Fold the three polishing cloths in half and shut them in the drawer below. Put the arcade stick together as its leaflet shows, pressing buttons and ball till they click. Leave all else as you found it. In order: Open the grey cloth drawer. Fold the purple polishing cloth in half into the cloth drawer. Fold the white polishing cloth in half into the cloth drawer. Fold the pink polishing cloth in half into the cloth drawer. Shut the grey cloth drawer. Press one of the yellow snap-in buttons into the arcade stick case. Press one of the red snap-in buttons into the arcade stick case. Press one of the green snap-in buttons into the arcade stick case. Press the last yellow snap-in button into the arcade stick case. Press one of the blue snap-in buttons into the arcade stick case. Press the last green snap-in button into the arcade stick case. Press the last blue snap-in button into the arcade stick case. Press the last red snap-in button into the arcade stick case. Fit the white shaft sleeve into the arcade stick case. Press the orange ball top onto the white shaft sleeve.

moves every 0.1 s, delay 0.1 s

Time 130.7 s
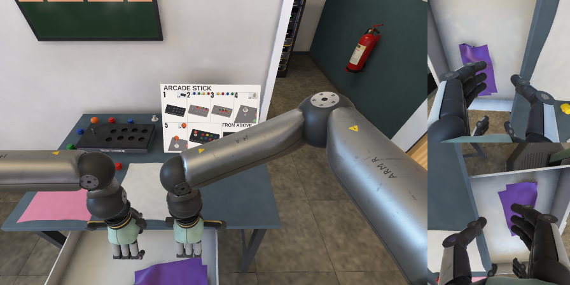C545 R484658304500600500499500400043t500468645i523530647m500529646r477530647e550557318 L443657304501600500501500600043t500531645i523470646m500470646r477470647e377557291 E500545

R500495509 L500495509
hold
L500499500
hold
hold
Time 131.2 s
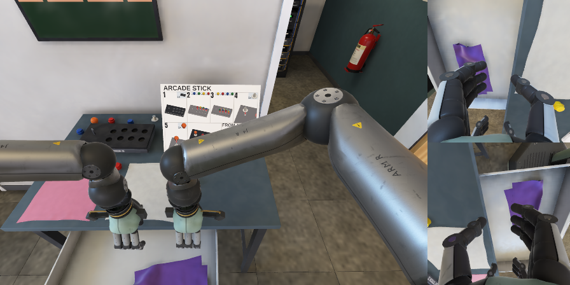C545 R483656308500600500499500400043t500468645i523530647m500529646r477530647e550555318 L443655309501600500501500600043t500531645i523470646m500470646r477470647e378554292 E500545

E501502
E509517
E522541
E531559
E530556
hold
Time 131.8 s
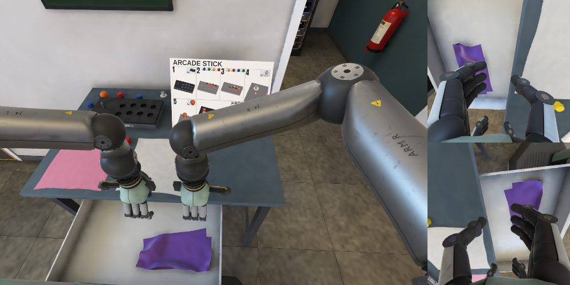C553 R489653311500600500491500400043t500468645i523530647m500529646r477530647e556552315 L448652315500600500508500600043t500531645i523470646m500470646r477470647e383551302 E504553

hold
hold
hold
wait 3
Lt500508500i500508501m500508501r500509501
Li500515496m500507502r500515496
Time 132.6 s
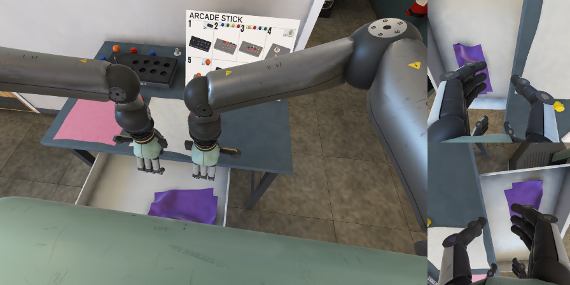C560 R495651313500600500485500401043t500468645i523530647m500529646r477530647e562550313 L454650320500600500515500599043t500531645i523470646m500470646r477470647e388549312 E508560

Li500515496m500508501r500515496
Li500515495m500509500r500515495
Li500514494m500511499r500514494
Li500514494m500510499r500514494
Li500513493r500513493
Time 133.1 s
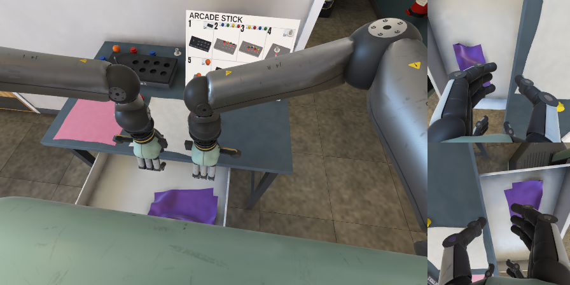C560 R495651313500600500485500401043t500468645i523530647m500529646r477530647e562550313 L454650320500600500515500599039t500539645i523490641m500482648r477490642e388549312 E508560

Li500513492r500513492
Li500512492r500512492
Li500512491r500512491
Li500511491r500511491
Li500510490r500510490
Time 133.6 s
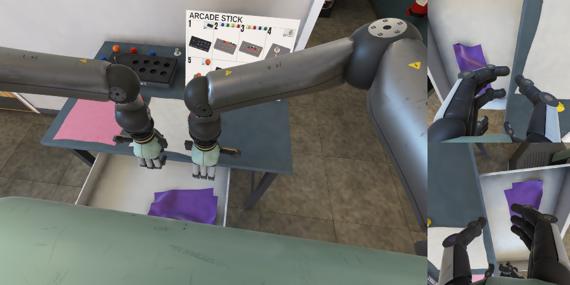C560 R495651313500600500485500401043t500468645i523530647m500529646r477530647e562550313 L454650320500600500515500599032t500539645i523509630m500489647r477509630e388549312 E508560

Rt500492500i500491500m500491500r500491500 Li500509490r500509490
Ri500489499m500493502r500488499 Li500507491r500506491
Ri500485496m500493502r500485496 Li500504493r500504493
Ri500485495m500492501r500485495 Li500502494r500502494
Ri500486495m500490499r500486495 Li500501495r500501494
